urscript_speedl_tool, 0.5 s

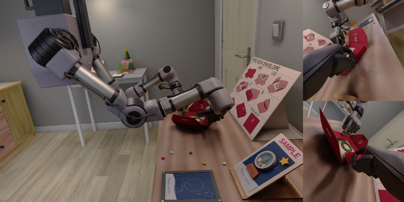R 231 437 831, 10 97 20, 2 -21 98, 0, tips 33 78 95, 26 110 122, 5 40 64, -11 38 59, -27 37 54. L 117 438 1024, 1 98 -22, -36 21 91, 0, tips 33 -78 94, 26 -110 121, 5 -40 64, -11 -37 59, -27 -36 55. Base. Camera 456, -3 33 94, 99 10 0

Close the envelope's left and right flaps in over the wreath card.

speedl(in_tool([-0.020, -0.010, -0.017, 0.00, 0.00, 0.00]), a=5) # right
rq_move(255) # right
set_thumb([0.000, 0.000, 0.000]) # right
set_index([-0.001, 0.000, -0.002]) # right
set_middle([0.000, 0.000, 0.000]) # right
set_ring([0.000, 0.000, 0.000]) # right
set_little([0.000, 0.000, 0.000]) # right
speedl(in_tool([0.010, 0.013, -0.019, 0.00, 0.00, 0.00]), a=5) # left
rq_move(255) # left
set_thumb([0.000, 0.000, 0.000]) # left
set_index([0.000, 0.000, 0.000]) # left
set_middle([0.000, 0.000, 0.000]) # left
set_ring([0.000, 0.000, 0.000]) # left
set_little([0.000, 0.000, 0.000]) # left
set_base([0.000, 0.000, 0.000])
